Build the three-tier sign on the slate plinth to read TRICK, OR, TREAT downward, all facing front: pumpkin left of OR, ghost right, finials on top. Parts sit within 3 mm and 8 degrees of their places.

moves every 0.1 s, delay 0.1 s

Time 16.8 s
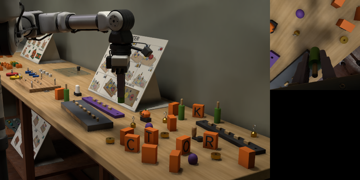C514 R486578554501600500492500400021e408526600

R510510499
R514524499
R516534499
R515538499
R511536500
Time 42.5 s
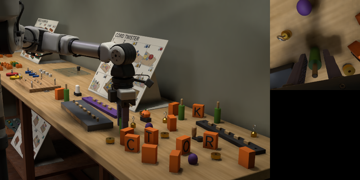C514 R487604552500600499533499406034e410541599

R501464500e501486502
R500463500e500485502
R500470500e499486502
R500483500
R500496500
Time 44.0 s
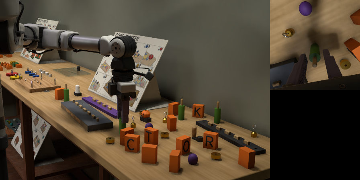C514 R487601552500600499533499406034e410538599

R500509500
hold
R500500500
R500500500500500500467
hold
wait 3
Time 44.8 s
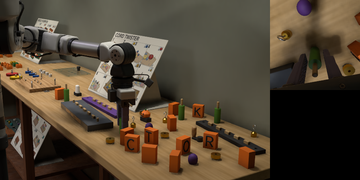C514 R487604552501600499533499406030e409541599

hold
hold
hold
R500493500
R500484500e500495501
R500471500e502489501
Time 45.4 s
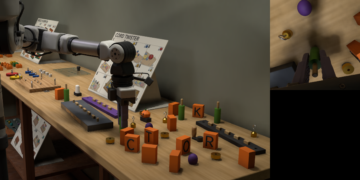C514 R487602552501600499533499405021e409540599

R500463500e503484501
R500467500
R500478499
R500489500
R500497500
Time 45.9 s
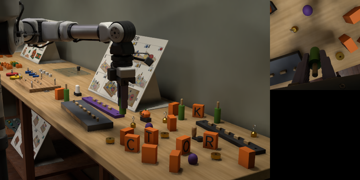C514 R487587552501600499533499405021e410533600

hold
hold
R500493500
R500484500
R500472500
R500464501
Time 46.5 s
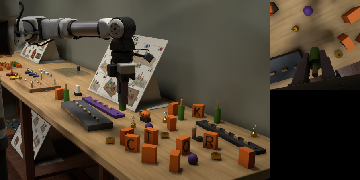C514 R487584552501600499533499405021e410531600

R500467503
R500476507
R499488512
R499497518
R498509524
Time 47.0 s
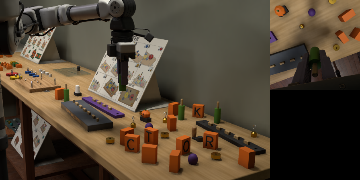C514 R487570555501600499533499405021e409524600

R498519529
R498529532
R498535534
R498537531e486523498
R498537526
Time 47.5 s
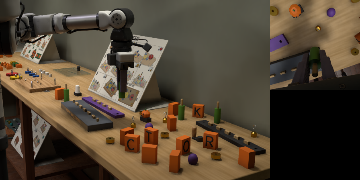C514 R486581571501600499533499405021e400530600

R499535518
R499531512
R499523506
R500515502
R500507500
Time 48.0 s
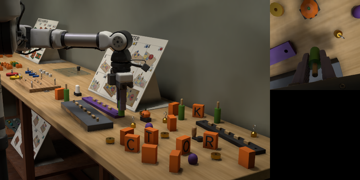C514 R486598580501600499533499405021e397539599

hold
hold
hold
hold
R500505500
R500510500
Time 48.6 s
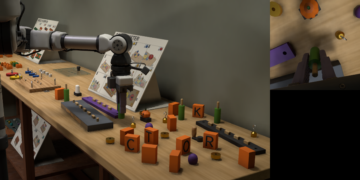C514 R486600580501600499533499405021e397540599

R500511500
R500509500
R500505500
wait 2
R500501500500500500513
hold
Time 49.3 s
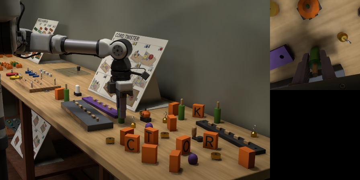C514 R486605580501600499533499406021e397542598

hold
hold
hold
hold
R500495500
R500486500
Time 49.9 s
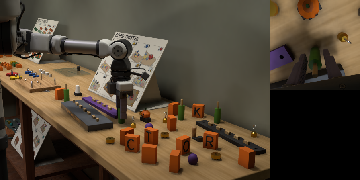C514 R486605580501600499533499406034e397542598

R500474500e500489502
R500463500e501485502
R500463500
R500471500
R500485499
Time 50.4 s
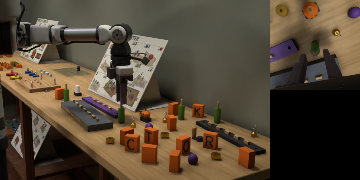C514 R485590580501600500533499406034e397536599

R500497500
R500503500
hold
hold
hold
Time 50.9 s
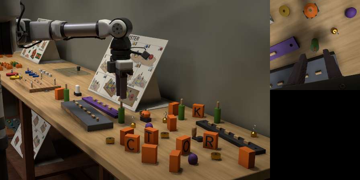C514 R485587580501600499533499405034e397534599

R500509500
R500519500
R500530500
R500537500
R500532500
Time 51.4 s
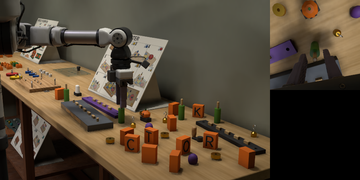C514 R485597580501600499533499405034e397537599

R500520500e500513498
R500509500
hold
hold
R500500500500500500467
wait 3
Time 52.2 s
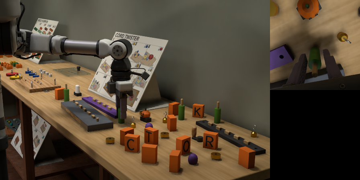C514 R486605580501600499533499405034e397543598

hold
hold
hold
hold
R500493500
R500484500
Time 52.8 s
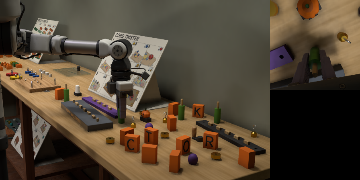C514 R486605580501600499533499405021e397543598

R500471500
R500462500
R500467500
R500478500
R500489500
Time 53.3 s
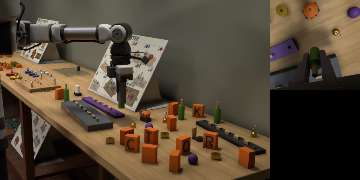C514 R485590580501600499533499405021e397535599

hold
hold
hold
R500493500
R500483500e502496500
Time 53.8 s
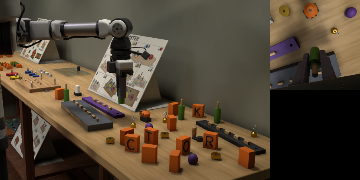C514 R485587580501600499533499405021e397533599

R500472500
R500465499
R500468496
R501476493
R501487488
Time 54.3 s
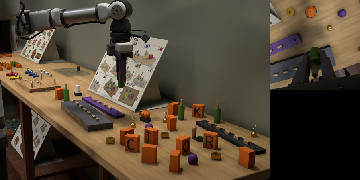C514 R485572579501600499533499405021e398527600

R502497482
R502509476
R502520472
R502529468
R502535466
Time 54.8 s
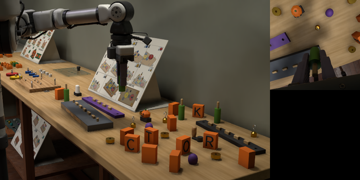C514 R486575567501600500533499405021e402527600

R502537469
R502537474
R501534481
R501531489
R500523495e503514498
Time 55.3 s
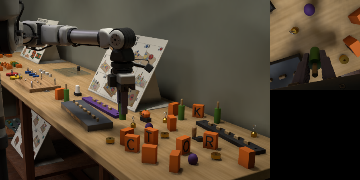C514 R487595553501600499533499405021e409536600

R500515498e500511499
R500507500
hold
hold
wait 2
R500505500
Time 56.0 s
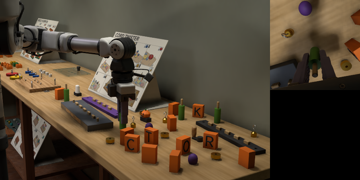C514 R487600552501600499533499405021e409540599

R500510500
R500511500
R500509500
R500505500
hold
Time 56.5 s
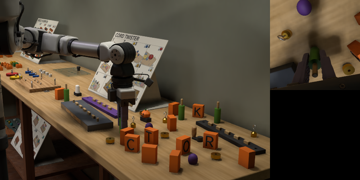C514 R487605552501600499533499405021e409542599

hold
R500501500500500500513
hold
hold
hold
hold
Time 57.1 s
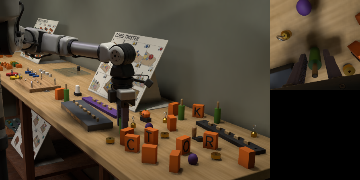C514 R487605552501600499533499406034e409542599

hold
R500495500
R500487500
R500476500
R500464500e501485502
R500462499
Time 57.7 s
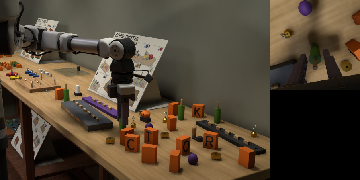C514 R487599552501600499533499406034e409539599

R500470499
R500483500
R500496501
R500503500
hold
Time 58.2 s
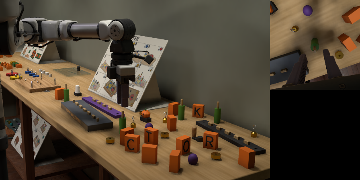C514 R487587552501600499533499405034e410533600

hold
hold
R500508501
R500519501
R501530500
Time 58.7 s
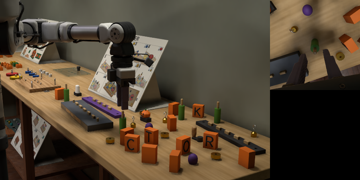C514 R487590552501600499533499405034e410534600

R500537500
R500532500e500518497
R500520500
R500509500
hold
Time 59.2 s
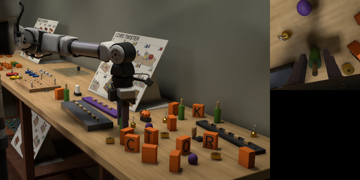C514 R487604552501600499533499405034e409542599

R500500500
R500500500500500500467
hold
hold
hold
hold
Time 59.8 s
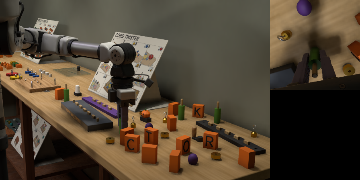C514 R487605552501600499533499406021e409542599

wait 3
R500493500
R500484500
R500471500
R500463500
R500467499e503486501
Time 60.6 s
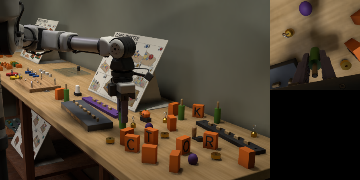C514 R487598552501600499533499406021e409538599

R500478499
R500489500
hold
hold
hold
